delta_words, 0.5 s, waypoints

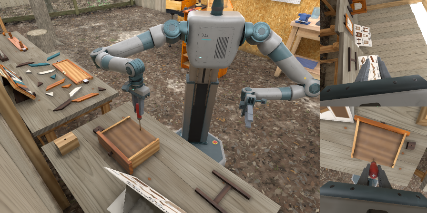R -114 693 837, 0 100 1, -78 -1 63, 27. L 445 697 752, -29 0 -96, 0 -100 0, 30. Base. Camera 911, 0 62 79, 100 0 0

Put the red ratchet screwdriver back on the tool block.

R left 62 up 48 ccw 2 close 10 L right 0 B500500500
